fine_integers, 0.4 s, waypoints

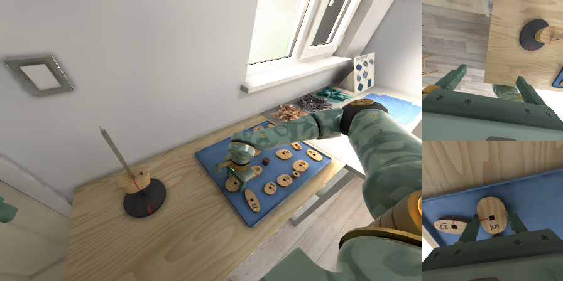R 418 -269 18, 0 -1 -100, 99 10 0, 57. L 414 256 298, 0 0 -100, 0 -100 0, 110. Base. Head -28 42. Camera 193 -39 521, 66 -35 -67, -47 -88 0
41820,-26855,1781,20968,23285,-42,5712,41374,25571,29799,31416,14,-11,11000,0,0,0,-4900,7314

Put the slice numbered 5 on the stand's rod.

41865,-26770,3578,21010,23251,-48,5548,41389,25578,29790,31419,14,-1,11000,19,18,1,-4893,7313
